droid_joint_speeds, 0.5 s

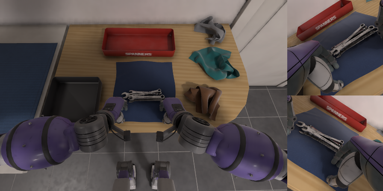R joints 27 45 -63 133 -12 -73 74, 296 -80 21, 1 12 -99, 100 7 2, 30, tips 15 25 124, 21 69 125, 4 70 125, -13 70 122. L joints 40 48 -77 133 -11 -74 83, 298 80 21, 1 -12 -99, -100 7 -2, 30, tips 15 -24 124, 21 -69 125, 4 -70 125, -12 -70 121. Torso joints 448. Base. Head 0 66. Camera 139 0 559, 41 0 -91, 0 -100 0

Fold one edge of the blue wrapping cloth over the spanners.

[0.00, -0.01, 0.00, -0.02, 0.00, 0.02, 0.00, 0.70, 0.000, 0.000, 0.000, 0.000, 0.000, 0.000, 0.000, 0.000, 0.000, 0.000, 0.000, 0.000, -0.01, 0.00, 0.00, -0.03, -0.01, 0.02, 0.00, 0.68, 0.000, 0.000, 0.000, 0.000, 0.000, 0.000, 0.000, 0.000, 0.000, 0.000, 0.000, 0.000, 0.000, 0.000, 0.000, 0.000, 0.00, 0.00]
